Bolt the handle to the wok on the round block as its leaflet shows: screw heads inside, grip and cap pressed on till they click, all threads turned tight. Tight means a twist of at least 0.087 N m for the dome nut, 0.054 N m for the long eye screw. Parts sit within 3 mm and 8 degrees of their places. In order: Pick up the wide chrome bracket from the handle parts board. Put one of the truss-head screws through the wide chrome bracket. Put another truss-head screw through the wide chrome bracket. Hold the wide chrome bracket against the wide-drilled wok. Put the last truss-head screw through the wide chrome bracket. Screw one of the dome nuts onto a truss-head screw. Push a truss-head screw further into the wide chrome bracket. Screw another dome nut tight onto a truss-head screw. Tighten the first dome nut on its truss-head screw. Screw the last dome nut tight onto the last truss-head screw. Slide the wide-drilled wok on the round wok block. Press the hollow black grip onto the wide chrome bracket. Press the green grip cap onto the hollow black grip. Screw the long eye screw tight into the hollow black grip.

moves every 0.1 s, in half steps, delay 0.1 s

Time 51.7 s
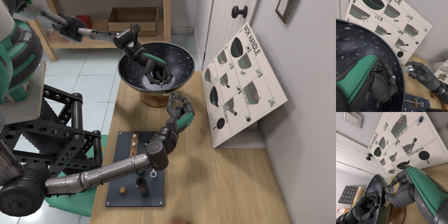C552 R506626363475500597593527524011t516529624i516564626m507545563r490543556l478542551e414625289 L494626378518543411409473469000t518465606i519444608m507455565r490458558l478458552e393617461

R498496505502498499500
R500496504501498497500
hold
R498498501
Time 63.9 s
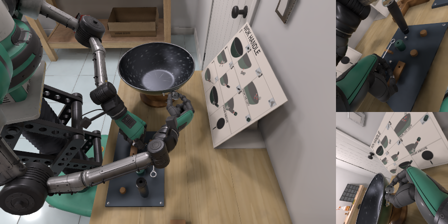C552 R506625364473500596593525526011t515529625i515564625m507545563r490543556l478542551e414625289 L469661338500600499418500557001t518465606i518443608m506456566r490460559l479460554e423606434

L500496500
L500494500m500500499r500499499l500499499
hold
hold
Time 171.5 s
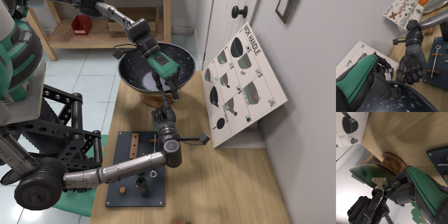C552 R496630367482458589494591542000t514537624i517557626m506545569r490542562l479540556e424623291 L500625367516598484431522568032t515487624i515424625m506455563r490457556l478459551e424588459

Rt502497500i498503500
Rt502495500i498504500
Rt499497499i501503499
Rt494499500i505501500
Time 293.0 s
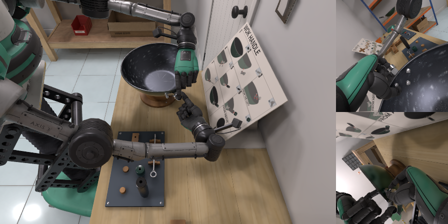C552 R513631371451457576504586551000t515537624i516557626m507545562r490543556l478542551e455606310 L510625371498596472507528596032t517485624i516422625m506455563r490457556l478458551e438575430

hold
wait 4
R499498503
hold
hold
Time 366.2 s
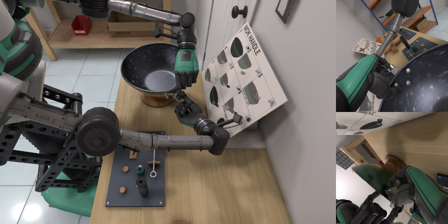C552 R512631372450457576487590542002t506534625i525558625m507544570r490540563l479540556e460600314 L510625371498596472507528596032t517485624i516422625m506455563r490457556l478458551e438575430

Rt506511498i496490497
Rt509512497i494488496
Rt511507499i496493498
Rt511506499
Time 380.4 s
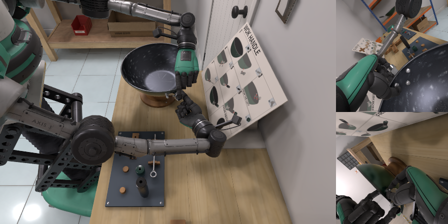C552 R512631372451457576497588548000t514536624i516555625m506545563r490543556l478542551e456605311 L510625371498596472507528596032t517485624i516422625m506455563r490457556l478458551e438575430

R498500501493494512500
R500498500494494510500
hold
Rt506527488i505477489
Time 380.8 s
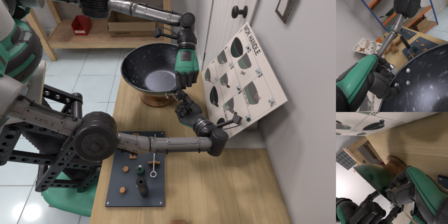C552 R512631372451457576490589544000t514537624i517555624m506545563r490543556l478542551e458602313 L510625371498596472507528596032t517485624i516422625m506455563r490457556l478458551e438575430

R498500501500500500500
hold
hold
hold
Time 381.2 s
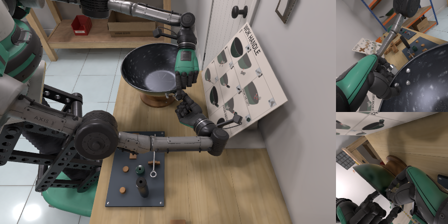C552 R512631372451457576490589544000t514537624i516555625m507545563r490543556l478542551e458602313 L510625371498596472507528596032t517485624i516422625m506455563r490457556l478458551e438575430

R500500500495496507500
R500500500491492513500
hold
R498500501497498504500
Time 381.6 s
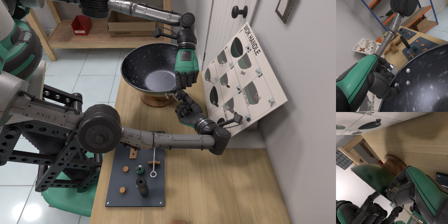C552 R512631372451457576484590540000t514537624i516555625m507545563r490543556l478542551e461599316 L510625371498596472507528596032t517485624i516422625m506455563r490457556l478458551e438575430

Li501514498
hold
L498500501
R500500500498498501500 Li501514499
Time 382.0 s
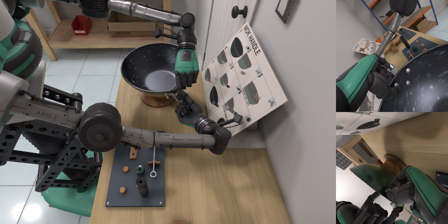C552 R512631372451457576483590540000t514536624i516555625m507545563r490543556l478542551e461598316 L510625371498596472507528596032t517485624i515422625m506455563r490457556l478458551e438575430

R498500501495496507500 Lt500480497
R496498500493494512500e524458531
R496498500494494510500t508528488i505477489
hold
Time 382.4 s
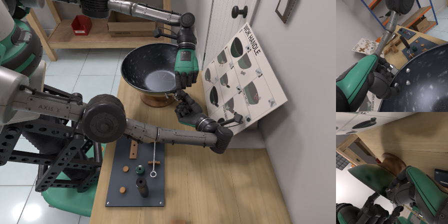C552 R512631372451457576477590536000t514537624i516555625m507545563r490543556l478542551e465592321 L510625371497596472507528596031t517484624i515421625m506455563r490457556l478458551e438575431

hold
hold
R498498501
hold
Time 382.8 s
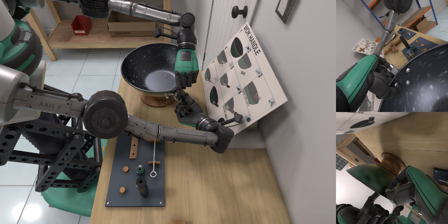C552 R512631372451458576477591535000t515537624i516555625m507545563r490543556l478542551e465592321 L510625371498596473507528596031t517484624i515421625m506455563r490457556l478458551e438575431

R500500500500500500500
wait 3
Rt505524490i504480491
R498498501t502510497i501491497
Rt500499500i500501500
Rt500499500i500501500
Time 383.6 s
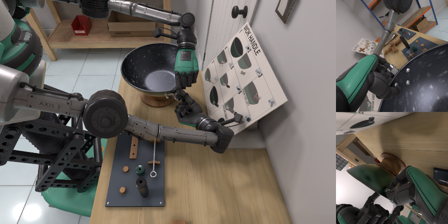C552 R512631372451458576476591535000t515536624i516556625m507545563r490543556l478542551e465591321 L510625371498596472507528596031t517484624i515421625m506455563r490457556l478458551e438575431

Rt500498500i500501500 Lt499481496
Ri500502500
Rt500497500i499502500
hold
hold
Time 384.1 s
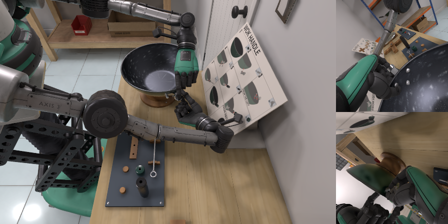C552 R512630372451458576476591535004t515533624i516559625m507545563r490543556l478542551e465591321 L510625371498596472507528596031t517484624i515421625m506455563r490457556l478458551e438575431

R500500500
Rt501500500
hold
Ri500501500m500500502r500498504l500499504
Ri500502500m500499507r500499504l500499503
Rm500499505r500498507l501498506
Rm500498505r500500504l500500503
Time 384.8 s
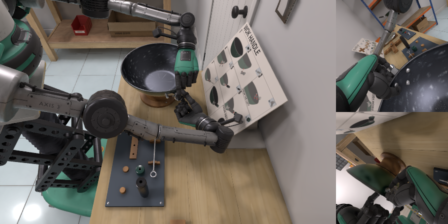C552 R512630372451458576476591535006t516532624i516561625m507544567r490542559l478541554e465592321 L510625371498596472507528596031t517484624i515421625m506455563r490457556l478458551e438575431

R501500502501502497500m500499504r500500504l500500503e496512491
R503502501508506489500r500500502l500500502e474548464
R502500499515510480500r500500502
R501500497517514476500t499500500m500501502
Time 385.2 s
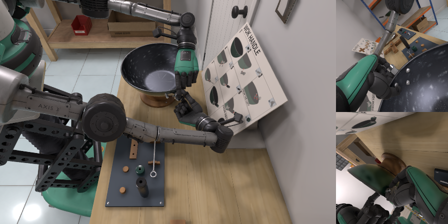C552 R512630373451458576480591538005t516532624i516562625m507542572r490541564l478540557e463595318 L510625371498596472507528596031t517484624i515421625m506455563r490457556l478458551e438575430

R502498499517516474500r500499501l501500501
R500502500517516474500r500499501
R500500500513512481500m499500501
Rr500500501l500499501
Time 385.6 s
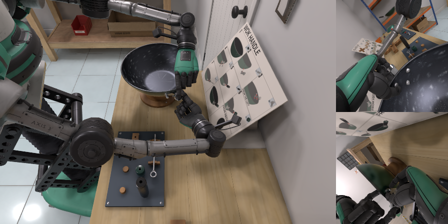C552 R512631372450458576501587549006t515532624i516562625m507543573r490540565l479540559e455606310 L510625371498596472507528596031t517484624i515421625m506455563r490457556l478458551e438575431

Rm500500501
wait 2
Rt500501500
Rt500505500i500496500
hold
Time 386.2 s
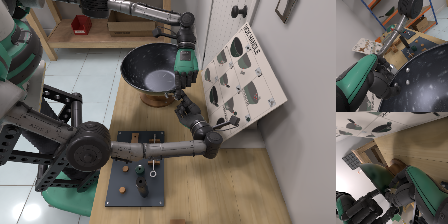C552 R512631372451458576505586551004t515533624i516561625m507543574r490540566l479539560e453608309 L510625371498596472507528596031t517484624i515421625m506455563r490457556l478458551e438575431

Rt500505500i500496500
Rt500499500i500495500
hold
Rt501509497i501493497m500500499r500500499
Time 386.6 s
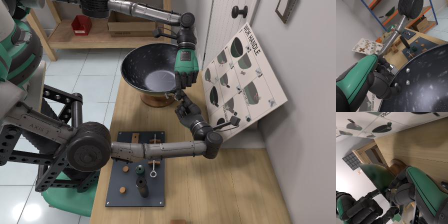C552 R512631372451458576505586551002t515534625i516557626m507543574r490540566l479539560e453608309 L510625371498596472507528596031t517484624i515421625m506455563r490457556l478458551e438575431

Rt502521493i503484493m500500497r500500497l500500498
R500498500t503527489i504479489l501500497
Ri504478490m500500497r500500497
Rt502526489i504477489m500500497r500500497l501501497
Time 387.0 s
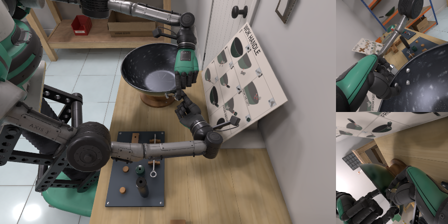C552 R512631372451458576505586551000t515537624i517556625m507543571r490540563l479539557e453608309 L510625371498596473507528596031t517484624i515421625m506455563r490457556l478458551e438575431

Rt503527488i504475487m500500497r500500497
Rm500500497r500500497l501500498
Rm500500497r500500497l500500498
Rm500500497l500500498
R500500500495496507500t504528488m500500497r500501497l500500498
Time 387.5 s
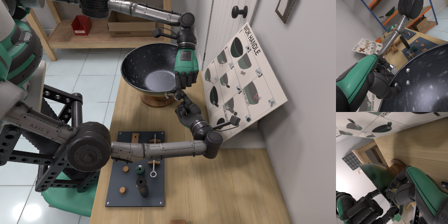C552 R512631372451458576505586551000t515537624i516555625m507544568r490540560l479539554e453608309 L510625371498596472507528596031t517484624i515421625m506455563r490457556l478458551e438575431

R500500500491492513500
Ri505476488m500500497l500501499
hold
Rm500501498r499501499l500501499
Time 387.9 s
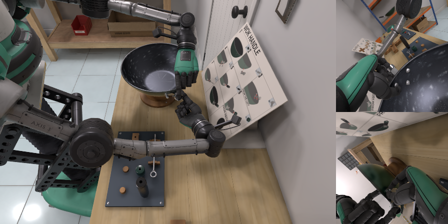C552 R512631372451458576498588548000t514537624i516555625m507544564r491541557l479540552e455606310 L510625371498596472507528596031t517484624i515421625m506455563r490457556l478458551e438575431

hold
hold
R500500500495496509500r500502499l500501499
R500500500492492515500
R500500500493494512500
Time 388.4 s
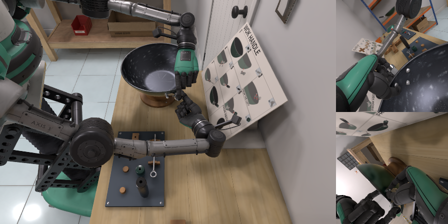C552 R512631372451457576494589546000t514537624i516555625m507545563r490543556l478541551e457603312 L510625371498596472507528596031t517484624i515421625m506455563r490457556l478458551e438575431

hold
R500500500
hold
hold
hold
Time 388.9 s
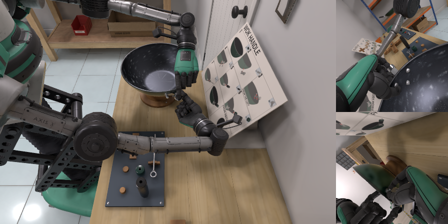C552 R512631372451457576490589544000t513537624i516555625m507545563r490543556l478542551e458603313 L510625371498596472507528596031t517484624i515421625m506455563r490457556l478458551e438575431

R500500500495494507500t507528488
R500500500491490513500
R500500500493494512500
hold
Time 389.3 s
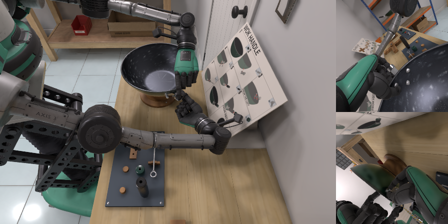C552 R512630372451457576482590539000t513537624i516555625m507545563r490543556l478542551e461598316 L510625371498596472507528596031t517484624i515421625m506455563r490457556l478458551e438575431

hold
R500500500
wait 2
Rt509528487
hold
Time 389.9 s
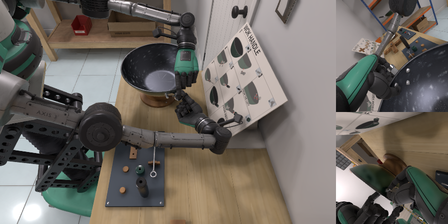C552 R512631372451457576482590539000t513537624i516555625m507545563r490543556l478542551e461598316 L510625371498596472507528596031t517484624i515421625m506455563r490457556l478458551e438575431

hold
hold
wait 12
Rt510528487i505477489
hold
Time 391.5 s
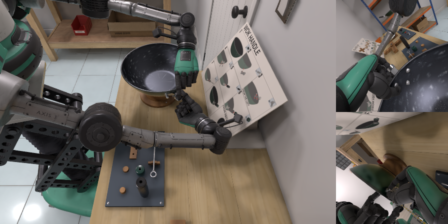C552 R512631372451457576482590539000t514537624i516555625m507545563r490543556l478542551e461598316 L510625371498596472507528596031t517484624i515421625m506455563r490457556l478458551e438575431

hold
hold
hold
hold
hold
hold
hold
Lt499481496
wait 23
Rt510528487
hold
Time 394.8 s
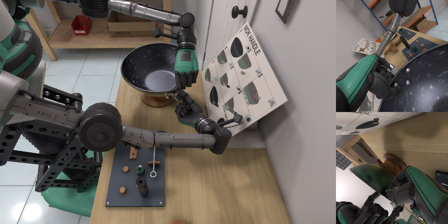C552 R512631372451457576482590539000t514537624i516555625m507545563r490543556l478542551e461598316 L510625371498596472507528596031t516485624i515421625m506455563r490457556l478458551e438575431

hold
hold
hold
hold
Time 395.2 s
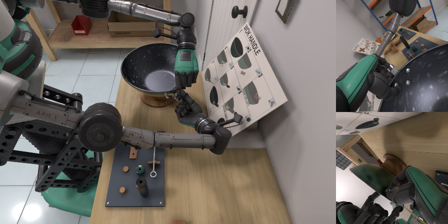C552 R512631372451457576482590539000t515537624i516555625m507545563r490543556l478542551e461598316 L510625371498596472507528596031t516485624i515421625m506455563r490457556l478458551e438575431

hold
hold
hold
hold
hold
hold
hold
hold
Lt498480497
hold
hold
Lt499480496
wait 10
Rt509527488i504478490
Rt505514495i502489496
Rt500499500i500500499
Ri499501500
Rt500499500i499501500
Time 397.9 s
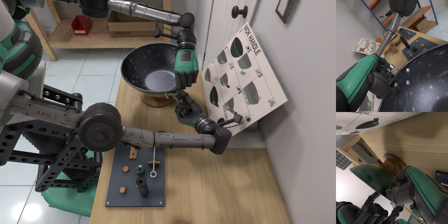C552 R512631372451457576482590539001t515535624i516556625m507545563r490543556l478542551e461598316 L510625371498596473507528596031t516484624i515421625m506455563r490457556l478458551e438575431

Rt501499500i500502500
Rt501498500i500503500
hold
Ri499501500
R500500500502502495500t500499500i500501500m500500502r500499502l500499501
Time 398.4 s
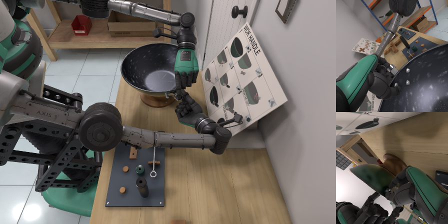C552 R512631372451457576482590539005t515532625i516560625m507545563r490543556l478542551e461598316 L510625371498596473507528596031t516484624i515421625m506455563r490457556l478458551e438575431

R500500500507506488500i500501500m500499507r500498506l501498505
R500500500507506488500m500499505r500498504l500499504
Ri500501500m500498505r500498506l501499506
Rm500498504r500499505
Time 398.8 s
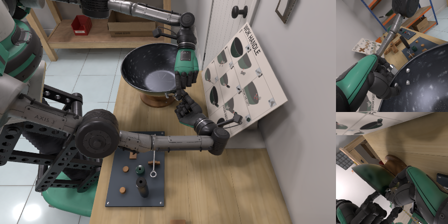C552 R512631372450458576489590543006t515532624i516561625m507544568r490541560l478540554e459602313 L510625371498596473507528596031t516484624i515421625m506455563r490457556l478458551e438575431

Rr500499505l501499504
Rm499500502r500500502l500500502
Rt499502500m499502503r500500501
Rt500505500i500497501r500500501
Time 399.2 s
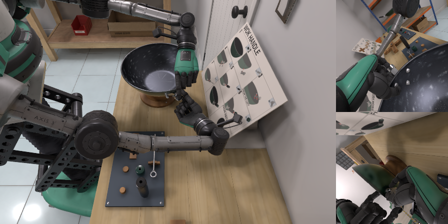C552 R512631372450458576489590543005t515532624i516562625m506542572r490540565l479539559e459602313 L510625371498596473507528596031t516484624i515421625m506455563r490457556l478458551e438575431

Rt500505500
Rt500503500i500496500
R500500500t500500499i500493500
hold
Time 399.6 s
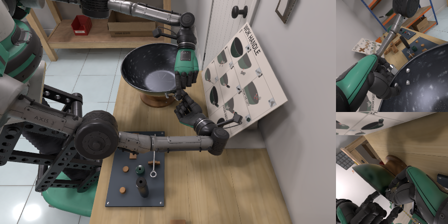C552 R512631372450458576489590543002t515534625i516559626m506544574r490540566l479539559e459602313 L510625371498596473507528596031t516484624i515421625m506455563r490457556l478458551e438575431

R500500500i501493499
Rt500507498i501494497r500500499
Rt501513497i502490496m500500497r500500497l500500498
Rt502518495i503485494l501500497
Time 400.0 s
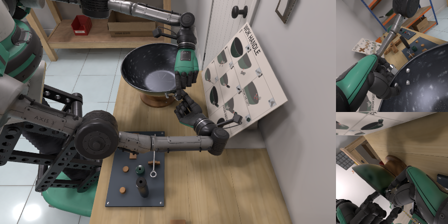C552 R512631372450458576489590543000t515534624i516555626m506544574r490540566l479539559e459602313 L510625371498596472507528596031t516484624i515421625m506455563r490457556l478458551e438575431

Rt502516495m500500497r500500497
Rm500500497r500500497l501501498
Rm500500497r500500497l501500498
Rm500500497r500500497l500500498
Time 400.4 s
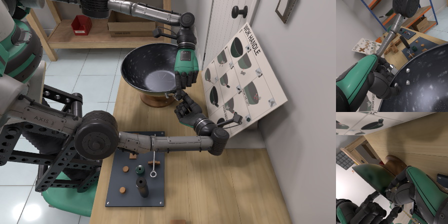C552 R512631372450458576489590543000t515536624i517555626m506544570r490540562l479540556e459602313 L510625371498596473507528596031t516484624i515421625m506455563r490457556l478458551e438575431

Rm501500497r500500497l500500498 Lt500481496
hold
Rm500500497r500501497l500501498
hold
Rm500500497l500501498
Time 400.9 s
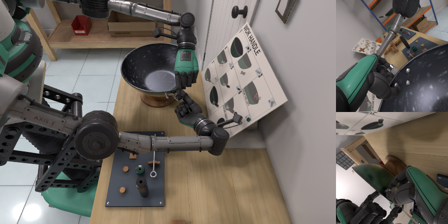C552 R512631372450458576489590543000t515536624i517555626m507544566r490540558l479540553e459602313 L510625371498596473507528596031t516484624i515421625m506455563r490457556l478458551e438575431

hold
Rt502515495m500501498r499501499l500501499
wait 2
Rt501510497i501490497m500499501r500499501l500500501
Rt500497500i501503500m500499502r501499502l500499502
Rt499495500i501505500m500499503r500499503
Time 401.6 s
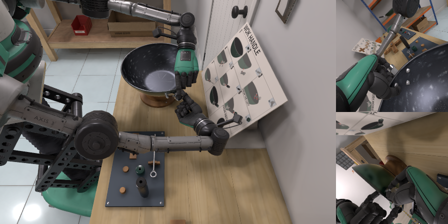C552 R512631372450458576489590543000t515536624i517556626m506544563r490541557l478542552e459602313 L510625371498596473507528596031t516484624i515421625m506455563r490457556l478458551e438575431

Rt496497500i504503500m500500503r500500503l501499502
Rt492501500i507500500m500500503
Rt490505500i508496500r500500502l501500502
Rt493506500i506494500m500500502
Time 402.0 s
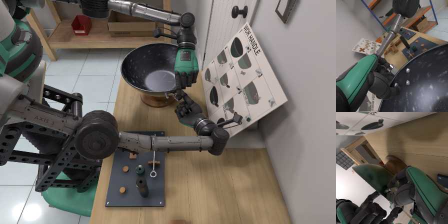C552 R512631372450458576489590543004t509533624i523558626m506544567r490541560l479540554e459602313 L510625371498596472507528596031t516484624i515421625m506455563r490457556l478458551e438575431

Rt500507500i501493499
Rt507511498i496489497r500500501l500500501
Rt511513497i493486495m500500501
Rt513508499i495491497
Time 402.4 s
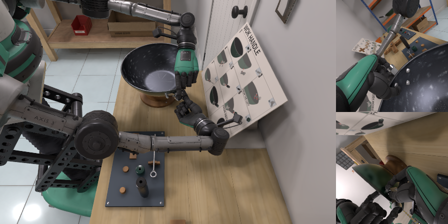C552 R512631372450458576489590543000t507540624i524551626m506544568r490540562l479541556e459602313 L510625371498596472507528596031t516484624i515421625m506455563r490457556l478458551e438575431

Rt512508498r500500501
Rt513509497m500500501
Rt512511496i497490495
Rt513512496i497489495
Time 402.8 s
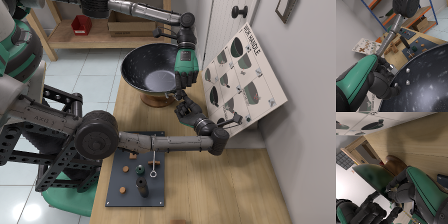C552 R512631372450458576489590543000t509538624i523552626m506544569r490540562l479541556e459602313 L510625371498596472507528596031t517484624i515421625m506455563r490457556l478458551e438575431

Rt512513495i497488494 Lt499481497
Rt512515494i498487494
Ri499486494l500500501
hold
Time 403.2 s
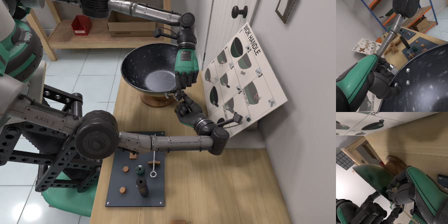C552 R512631373451458576489590543000t509537624i519554626m506544570r490540562l479541556e459602313 L510625371498596472507528596031t516484624i515421625m506455563r490457556l478458551e438575431

Rt509499500i497502500
Rt509496500i496505500
Rt509495500i497506500
Rt503497500i501503500
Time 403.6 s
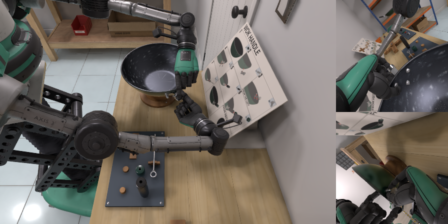C552 R512631372450458576489590543003t515533624i516557626m506544570r490540563l478541557e458602313 L510625371498596473507528596031t516485624i515421625m506455563r490457556l478458551e438575431

Rt493500500i506501500
Rt488503500i510497500
Rt488506500i510495500
Rt495507500i505493500
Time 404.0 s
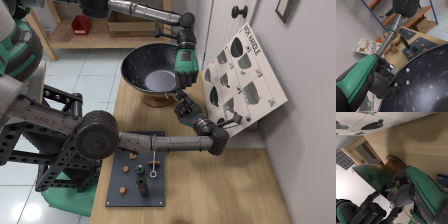C552 R512631372450458576489590543003t508533624i524558626m506544570r490540563l478541557e459602313 L510625371498596473507528596031t516485624i515421625m506455563r490457556l478458551e438575431

Rt504510499i498490498
Rt510513498i494486496
Rt512513497i494486494
Rt512508498i495491496
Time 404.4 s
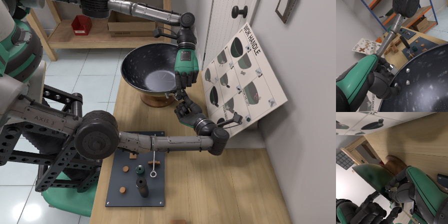C552 R512631372450458576489590543000t509539625i525551626m506544570r490540563l478541557e459602313 L510625371498596473507528596031t516485624i515421625m506455563r490457556l478458551e438575431

Rt512509498i495490496
Rt511510497
Rt512512496i497488495
Rt512513495i497487494
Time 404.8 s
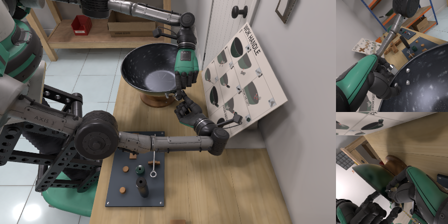C552 R512631372450458576489590543000t509538625i522553626m506544570r490540563l478541557e459602313 L510625371498596473507528596031t516485624i515421625m506455563r490457556l478458551e438575431

Rt512514494
Ri498486494
Rt512516494
hold
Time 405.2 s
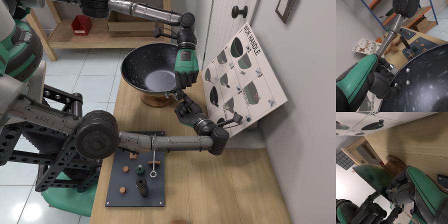C552 R512631373451458576489590543000t510536624i517554626m506544570r490540563l478541557e459602313 L510625371498596472507528596031t516484624i515421625m506455563r490457556l478458551e438575431

Rt508510497i501490497
Rt508501499i500500499
Rt508495500i499506500
hold
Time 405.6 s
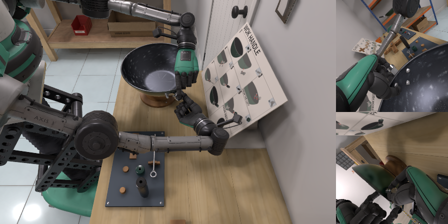C552 R512631372450458576489590543000t512535624i516556626m506544570r490540563l478541557e459602313 L510625371498596473507528596031t516485624i515421625m506455563r490457556l478458551e438575431

Rt503497500i500503500
Rt499499500i501501500
Rt497499500i502500500
Rt501500500i499500500
Rt500501500i499501500m500500502r500500502l500499501
Rt499501500i499502499m500499504
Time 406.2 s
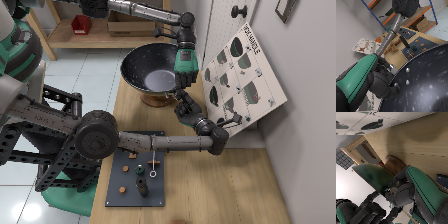C552 R512631372450458576489590543006t516531624i516560626m506544570r490540563l478541557e459602313 L510625371498596473507528596031t516485624i515421625m506455563r490457556l478458551e438575431

Rr500500502l500500502
Rm500500502r500500502l500500501
Rl501500501
hold
R500500500502500499500
